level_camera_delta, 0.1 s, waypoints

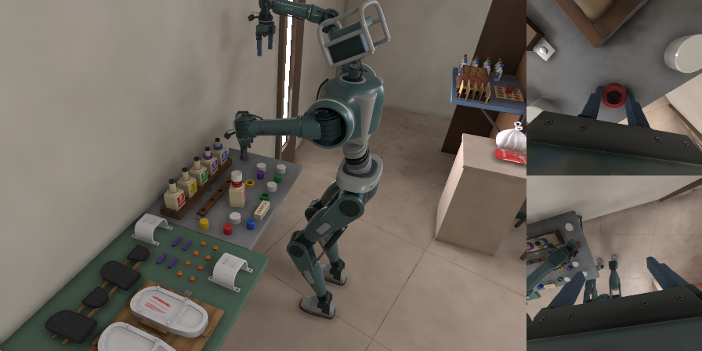R 13 522 1763, 0 100 0, 42 0 91, 110. L -87 970 1526, -1 100 0, -24 0 97, 39. Base. Camera 985, 1 58 81, 100 -1 0

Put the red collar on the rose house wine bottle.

R500500500 L500491499501500500497 B500500500
